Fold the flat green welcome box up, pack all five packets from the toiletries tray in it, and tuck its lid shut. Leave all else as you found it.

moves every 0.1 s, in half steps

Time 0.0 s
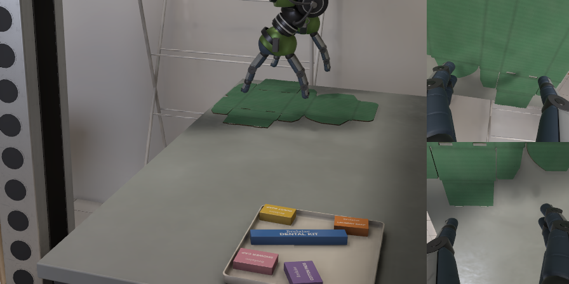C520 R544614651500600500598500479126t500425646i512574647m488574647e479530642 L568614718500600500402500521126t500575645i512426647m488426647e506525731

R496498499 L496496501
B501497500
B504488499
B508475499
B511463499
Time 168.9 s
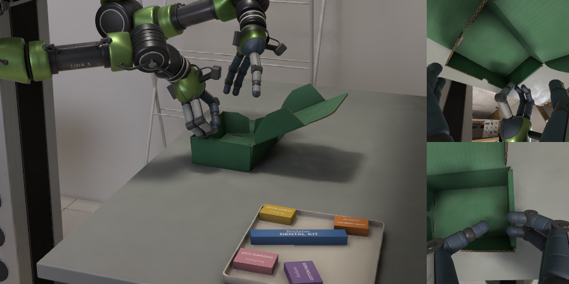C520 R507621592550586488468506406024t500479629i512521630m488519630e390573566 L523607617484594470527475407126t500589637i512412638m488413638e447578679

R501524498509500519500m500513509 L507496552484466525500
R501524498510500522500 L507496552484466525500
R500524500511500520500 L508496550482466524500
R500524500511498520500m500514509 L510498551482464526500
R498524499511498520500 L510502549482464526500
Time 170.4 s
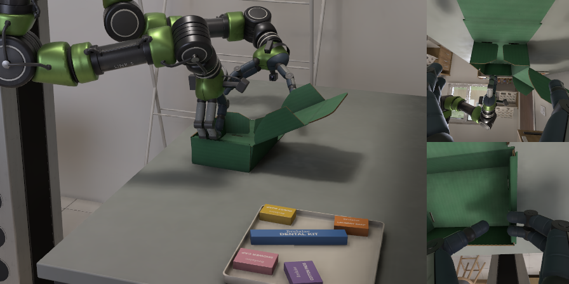C520 R508623592512599503465507407025t500479629i512521630m488520630e409577571 L533615645469557424592497461126t500589637i512412638m488413638e450578680

L491544468
L490530472
Rm500515509
hold
hold
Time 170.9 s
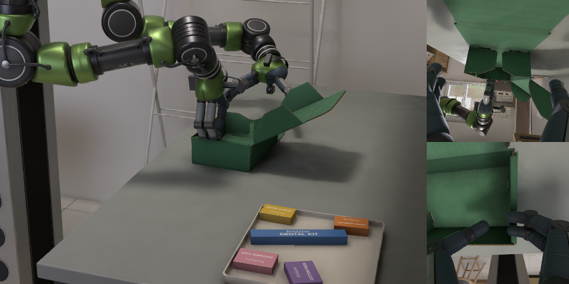C520 R508623592512599503465507407025t500479629i512521630m488520630e409577571 L532621641469556423593500463126t500589637i512412638m488413638e448578679

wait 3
L499500496
hold
hold
Rm500516509
hold
hold
L496508486t500498501i500502501
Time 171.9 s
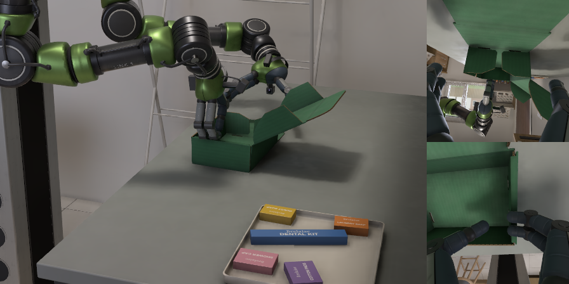C520 R508623592512599503465507407025t500479629i512521630m488521630e409577571 L532621640469556423593500463126t500589637i512412638m488413638e448578679

L490518472t500490505i500508504m500505503
L486524462t500498501i500502501m500500501
L484526462t500491505i500508504m500507504
L486524462t500503499i500498500m500500501
Rm500515509 L486524464t500497502i500503502m500505502
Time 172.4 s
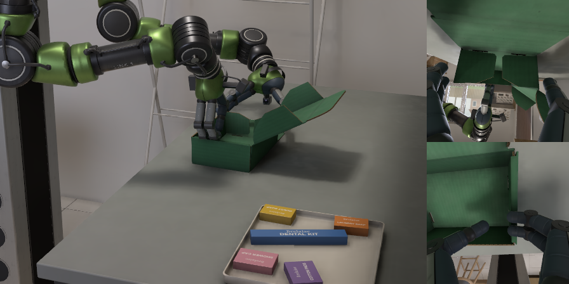C520 R508623592512599503465507407025t500479629i512521630m488521630e409577571 L530627632469556423593500463126t500583641i512417641m488416641e446578679

L491516474t500505498i500497499m500498500
Li500498499m500499499
Lt500503498
hold
hold
Lt500495503i500505503m500503502
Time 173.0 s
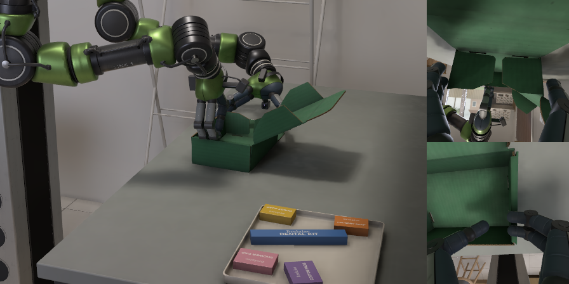C520 R508623592512599503465507407025t500479629i512521630m488521630e409577571 L529628630469556423593500463126t500586639i512415640m488416640e445578679

Rm500514509 Lt500489506i500513506m500510506
Lt500490506i500513506m500510506
Lt500490504i500511504m500510505
Lt500501500i500497499m500499500
Lt500496501i500500501m500502500
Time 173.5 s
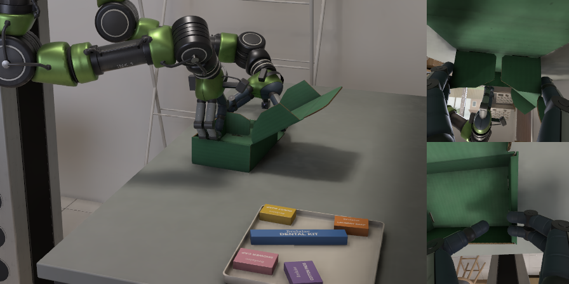C520 R508623592512599503465507407025t500479629i512521630m488521630e409577571 L529628630469556423593500463126t500577644i512425645m488422644e445578679

Lt500490503i500506502m500507502
Lt500487504i500509503m500510503
Lt500483505i500516504m500518506
Lt500481505i500518504
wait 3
R494524498502500501500 Lm500513504
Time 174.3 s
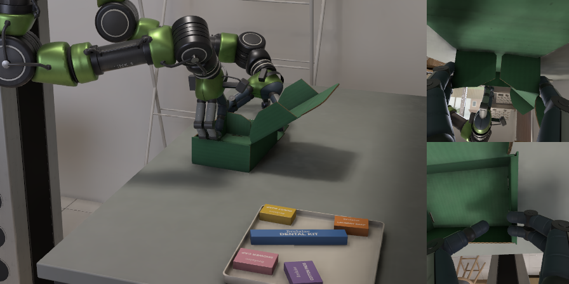C520 R508623592512599503465507407025t500479629i512521630m488521630e409577571 L529628630469556423593500463126t500572645i512429646m488428646e445578679

R494526498503500503500m500513509
R495530496
R495532496505500504500
hold
R496530499m500514510
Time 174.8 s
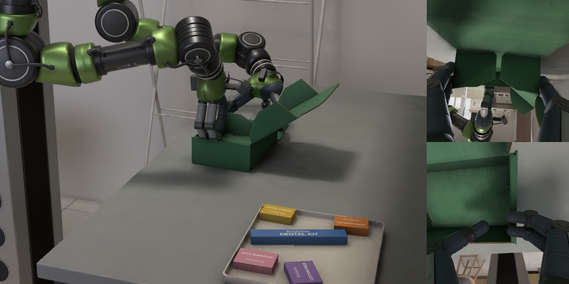C520 R508624592508600503465506407025t500479629i512521630m488520629e411578572 L529628630469556423593500463126t500572645i512429646m488428646e446578679

hold
Li500518504m500512503
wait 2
R495504503502500492500t500494500i500506500m500521509
R494484505500500487500i500507500m500522509
R495482503500500487500i500505500m500523508
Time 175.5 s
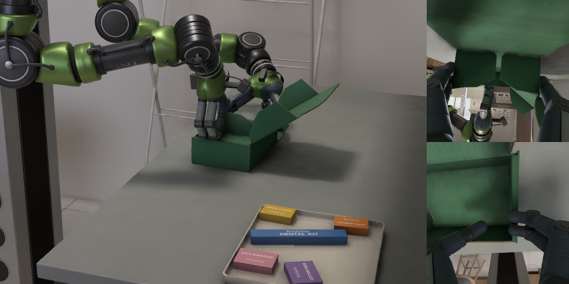C520 R508622593510599503465506407033t500475630i512525630m488525633e410578571 L529628630469556423593500463126t500572645i512429646m488428646e445578679

Rm500519505
R496498499m500506500 Lt500484504m500510503
Rm500489495
Rm500485493
R499500498499500498500t500498500i500502500m500490494 Lt500488504i500514504m500507503
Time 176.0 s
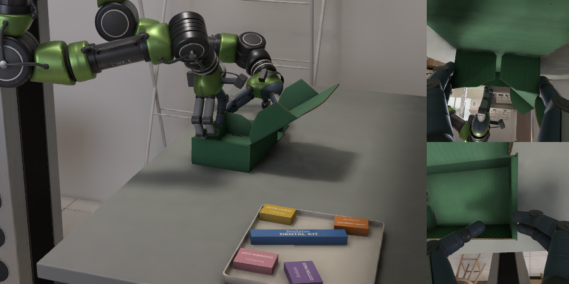C520 R508621593514599503465508407039t500473630i512526630m488532634e408577571 L529628630469556423593500463126t500572645i512429646m488428646e445578679

R502502473490504497500m500496497 Lt500496501i500505501m500503501
R505508449482506499500i500501500 Lt500501500i500499500m500499500
R505534456477506501500 Lt500502500i500498500m500498500
R502560478476506503500 L499498504t500503500i500497500m500497500
R499576498477504506500 L506486523498502499500t500503500i500496499m500497500
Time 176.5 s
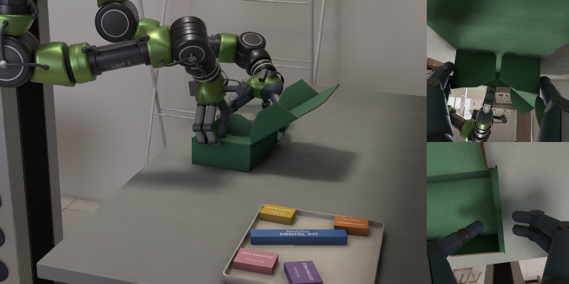C520 R509626585513599490462496408040t500471630i512528631m488528631e408577571 L529628630469556423593500463126t500575645i512426646m488424645e445578679

R497574503480504504500 L513472546499502498500t500510495i500491495m500490495
R496560505 L522460565499502498500m500493496
R497546503494500500500 L526454574t500506497
R498526501 L528450579i500498499m500499499
L529450578
